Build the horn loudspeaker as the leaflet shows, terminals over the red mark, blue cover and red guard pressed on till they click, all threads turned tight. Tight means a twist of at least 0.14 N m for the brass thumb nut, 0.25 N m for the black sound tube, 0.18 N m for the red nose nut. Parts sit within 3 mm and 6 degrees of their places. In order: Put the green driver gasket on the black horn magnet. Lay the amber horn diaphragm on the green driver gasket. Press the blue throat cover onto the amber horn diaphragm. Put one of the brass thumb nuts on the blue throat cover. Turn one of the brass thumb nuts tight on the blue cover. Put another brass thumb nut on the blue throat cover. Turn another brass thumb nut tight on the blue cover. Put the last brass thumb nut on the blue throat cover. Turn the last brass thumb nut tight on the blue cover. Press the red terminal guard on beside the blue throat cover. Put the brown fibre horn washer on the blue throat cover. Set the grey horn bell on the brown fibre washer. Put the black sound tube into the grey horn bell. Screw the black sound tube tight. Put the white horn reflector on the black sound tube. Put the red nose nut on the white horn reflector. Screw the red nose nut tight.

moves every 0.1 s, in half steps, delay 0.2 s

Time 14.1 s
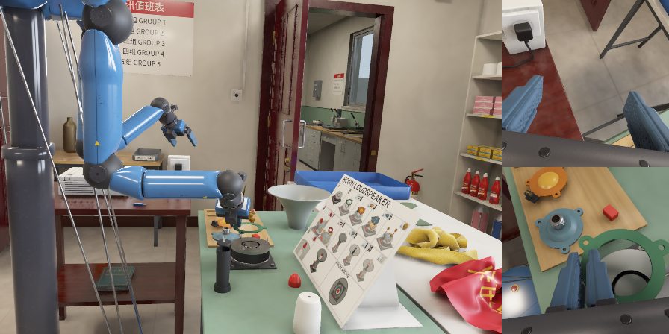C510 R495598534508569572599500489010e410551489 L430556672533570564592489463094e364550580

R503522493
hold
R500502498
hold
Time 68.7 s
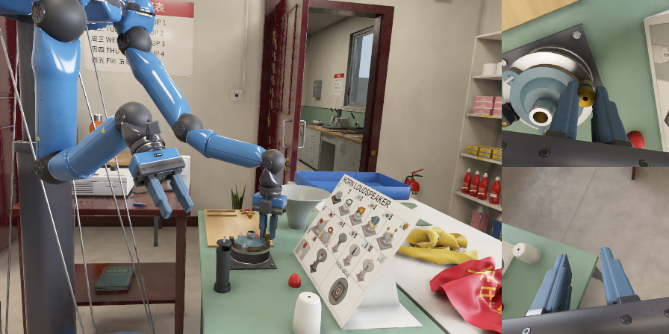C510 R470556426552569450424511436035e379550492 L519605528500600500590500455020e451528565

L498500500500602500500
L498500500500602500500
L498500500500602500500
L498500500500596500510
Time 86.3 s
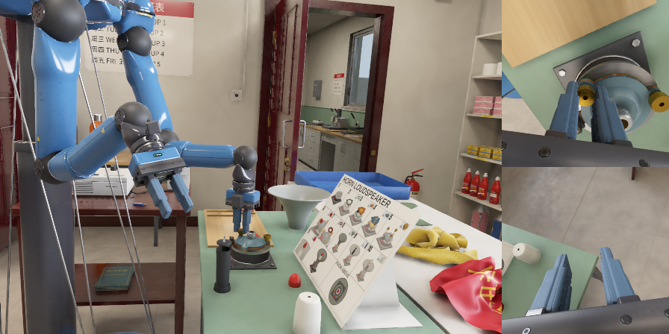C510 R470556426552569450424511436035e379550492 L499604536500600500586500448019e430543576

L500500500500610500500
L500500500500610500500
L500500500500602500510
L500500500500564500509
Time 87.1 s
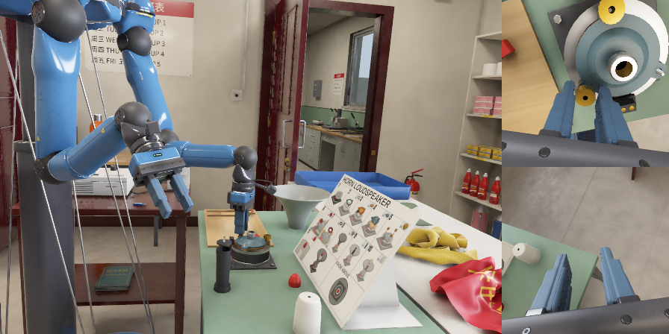C510 R470556426552569450424511436035e379550492 L499604536500600500471500404029e430543576

hold
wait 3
L500500500500454500500
L500500500500408500500
L500500500500392500500
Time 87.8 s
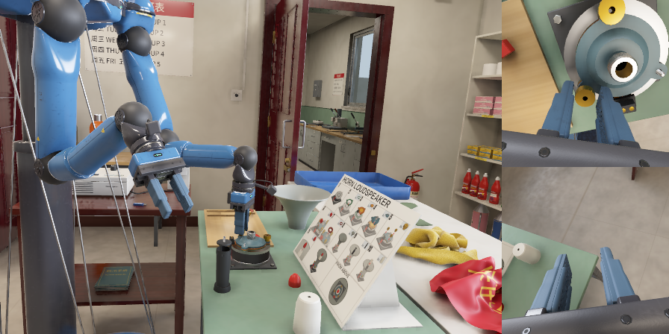C510 R470556426552569450424511436035e379550492 L499604536500600500475500403028e430543576

L500498500500390500500
L498498500500390500500
L498500500500390500500
L500500500500390500500
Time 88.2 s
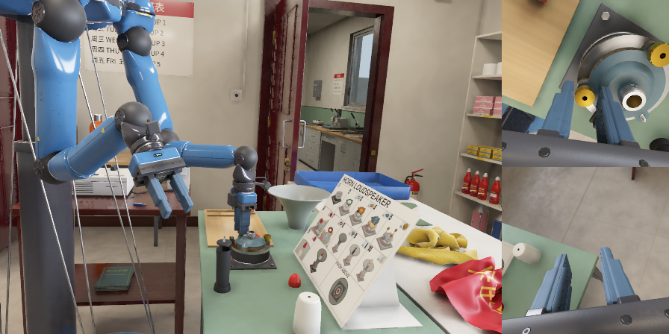C510 R470556426552569450424511436035e379550492 L499604536500600500554500416028e430543576

L500500500500390500500
L500500500500390500500
L500500500500390500500
L500498500500390500500
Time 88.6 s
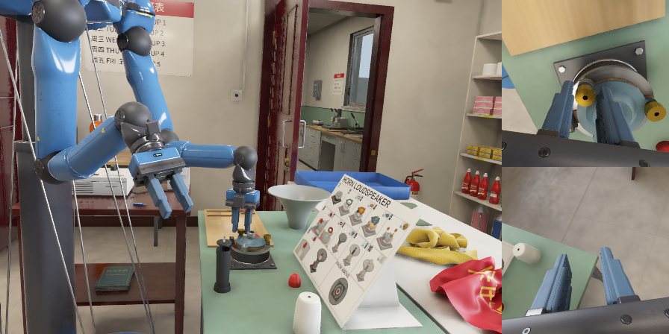C510 R470556426552569450424511436035e379550492 L499604536500600500599500483028e430543576

L500498500500390500500
L500500500500390500500
L500500500500390500500
L500500500500390500500
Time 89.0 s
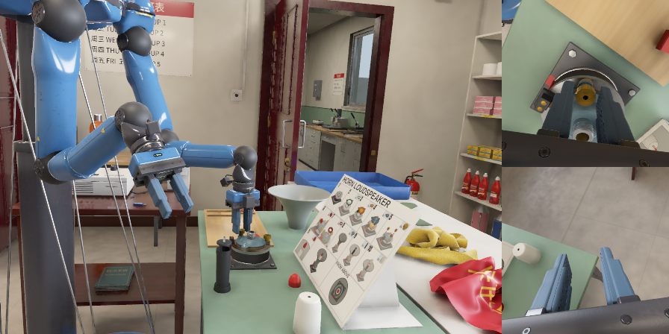C510 R470556426552569450424511436035e379550492 L499604536500600500578500562028e430543576

L500500500500390500500
L498500502498390500500
L498498502498390500500
L500500500500390500500
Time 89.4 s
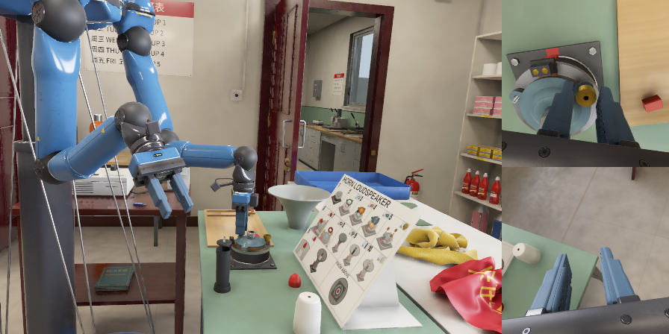C510 R470556426552569450424511436035e379550492 L499604536500600500506500600028e430543576

L502498498500390500500
L500500500500390500500
L500500500500390500500
L500500500500390500500
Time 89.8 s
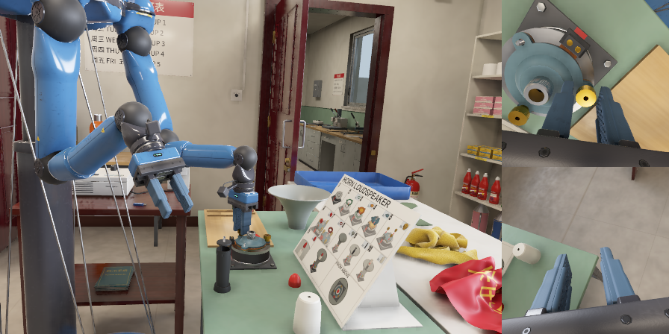C510 R470556426552569450424511436035e379550492 L499604536500600500423500564028e430543576

L500498500500390500500
L498500502500390500500
L498500502500398500500
L500500500500436500500
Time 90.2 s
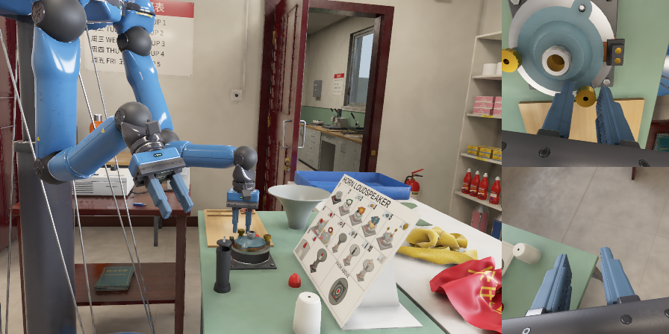C510 R470556426552569450424511436035e379550492 L499604536500600500400500496028e430543576

hold
hold
L500500500500500500481
hold
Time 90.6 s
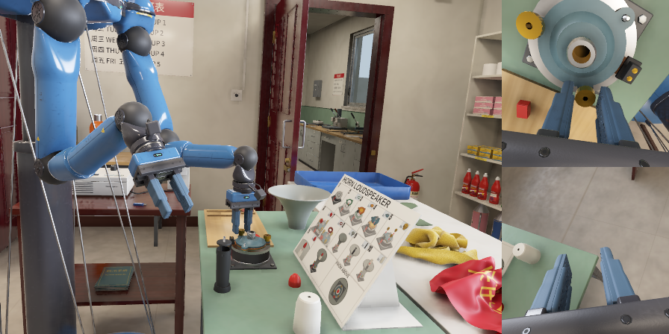C510 R470556426552569450424511436035e379550492 L499604536500600500409500459028e430543576

hold
hold
hold
hold
L500498500500508498500
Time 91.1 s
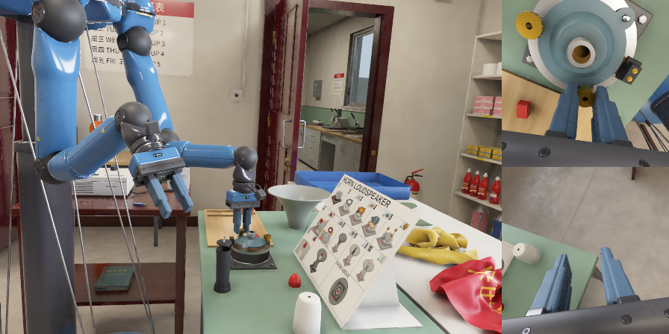C510 R470556426552569450424511436035e379550492 L499604536500600500409500458020e430543576

L500498500500544498500
L500498500500582500500
L500498500500598500500
L500498500500602500500
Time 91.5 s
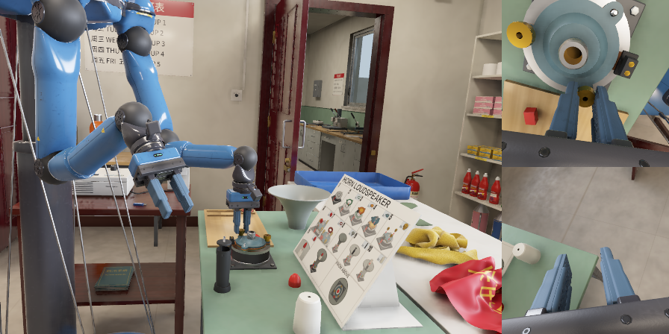C510 R470556426552569450424511436035e379550492 L499604536500600500402500480019e430543576

L500498500500604500500
L500498500500604500500
L500498500500604500500
L500498500500602500500
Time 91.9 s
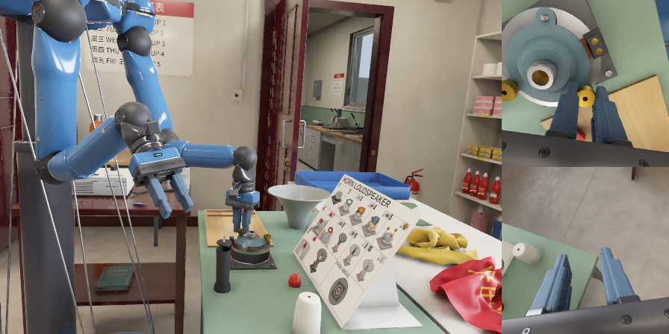C510 R470556426552569450424511436035e379550492 L499604536500600500416500555019e429543576

L500498500500602500500
L500498500500604500500
L500498500500604500500
L500498500500602500500
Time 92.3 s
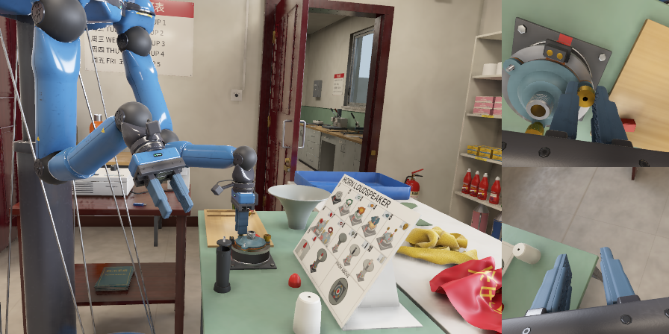C510 R470556426552569450424511436035e379550492 L499604536500600500479500598019e429543576

L500498500500602500500
L500498500500604500500
L500498500500604500500
L500498498500604500500
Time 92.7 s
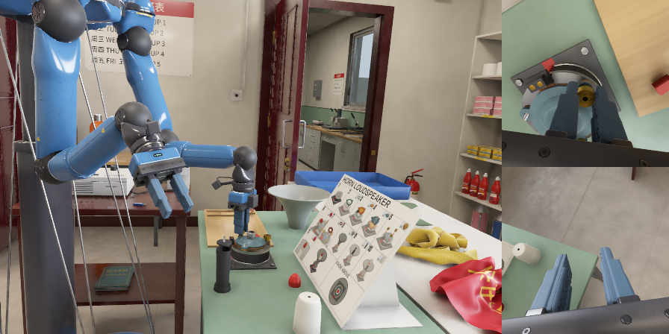C510 R470556426552569450424511436035e379550492 L499604536500600500554500584019e429543576

L500498498500602500500
L500498498500604500500
L500498500500604500500
L500498500500602500500
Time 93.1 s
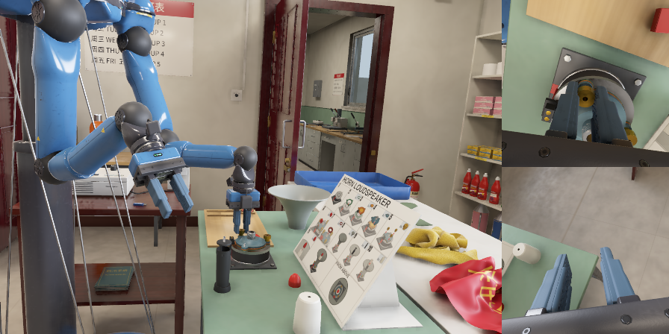C510 R470556426552569450424511436035e379550492 L499604536500600500599500511019e430543576

L500498500500602500500
L498498498500604500500
L498498500500604500500
L498498500500604500500
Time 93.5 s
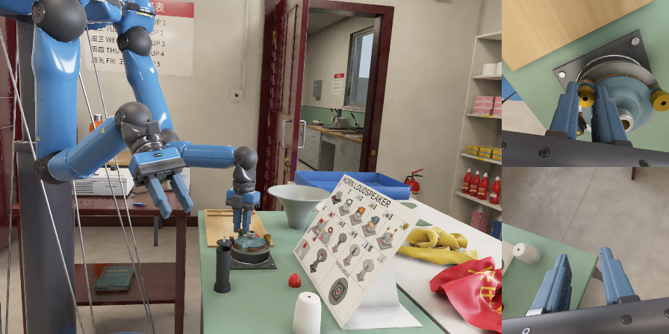C510 R470556426552569450424511436035e379550492 L499604536500600500584500446019e430543576

L498498500500604500500
L498498500500604500500
L498498500500604500500
L498498500500596500510
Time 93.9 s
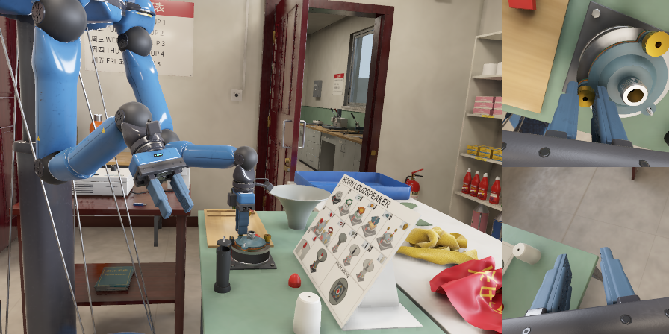C510 R470556426552569450424511436035e379550492 L499604536500600500511500401019e430543576

L498498500500560500509
hold
hold
hold
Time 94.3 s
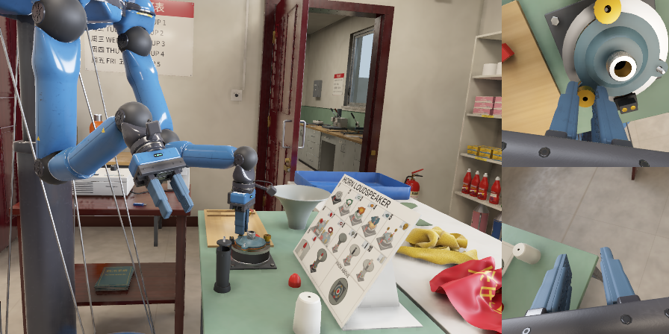C510 R470556426552569450424511436035e379550492 L499604536500600500466500406019e430543576

hold
hold
hold
L500500500500454500500
L500500500500408500500
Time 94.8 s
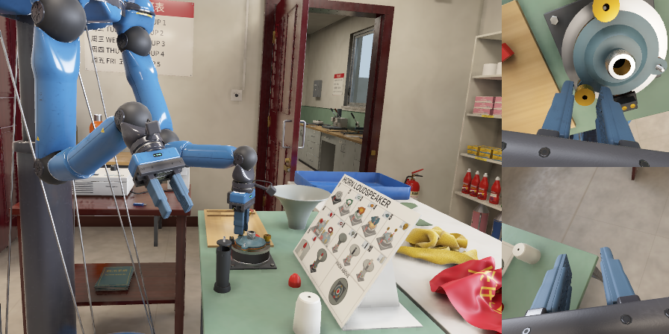C510 R470556426552569450424511436035e378550492 L498604536500600500466500406028e430543576

L500500500500392500500
L500500500500390500500
L500498500500390500500
L500498500500390500500
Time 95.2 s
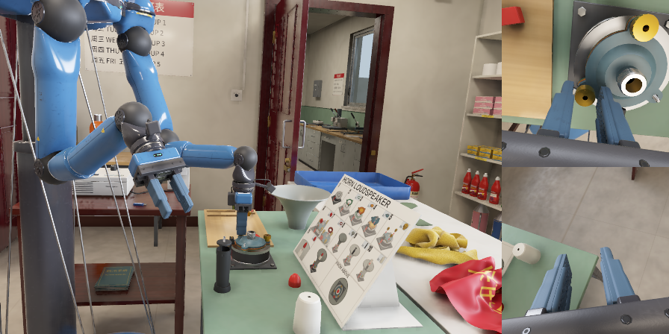C510 R470556426552569450424511436035e379550492 L499604536500600500520500402028e430543576

L500500500500390500500
L500500500500390500500
L500500500500390500500
L500500500500390500500
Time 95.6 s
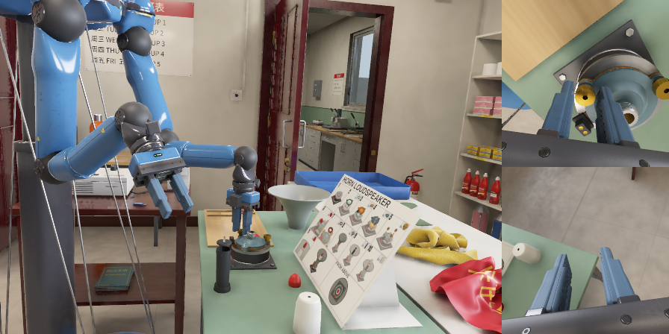C510 R470556426552569450424511436035e379550492 L499604536500600500586500449028e430543576

L500500500500390500500
L498500502500390500500
L498498500500390500500
L500498500500390502500
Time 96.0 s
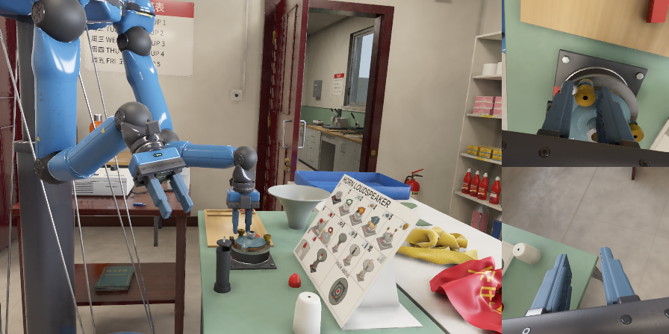C510 R470556426552569450424511436035e379550492 L499604536500600500595500530028e430543576

L502498500500390500500
L500500500500390500500
L500500500500390500500
L500500500500390500500
